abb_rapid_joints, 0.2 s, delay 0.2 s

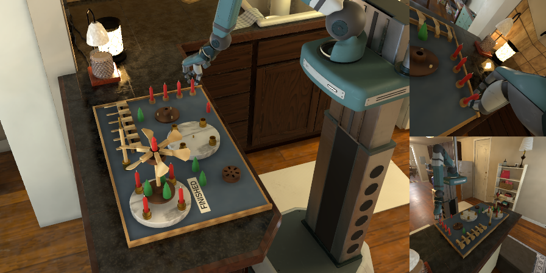R joints 55 55 111 -24 0, 375 -431 987, 0 0 -100, 57 -82 0, 6, tips 15 31 124, 16 62 126, 6 43 75. Torso joints 885. Base. Camera 955 994 2008, -31 -70 -65, -91 41 -1
MoveAbsJ [55.5,55.4,111.1,-23.7,-0.2], vmax, fine, tool0;
g_MoveTo 6.3;
Set_thumb [15.1,31.5,124.3];
Set_index [15.5,62.1,125.6];
Set_middle [6.4,43.4,74.7];
Set_torso [884.9];
Set_base [0.0,0.0,0.0];

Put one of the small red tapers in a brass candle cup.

MoveAbsJ [55.4,55.5,111.0,-23.8,-0.2], vmax, fine, tool0;
g_MoveTo 0.4;
Set_thumb [15.1,36.3,124.3];
Set_index [16.5,54.0,124.8];
Set_middle [6.3,43.5,75.1];
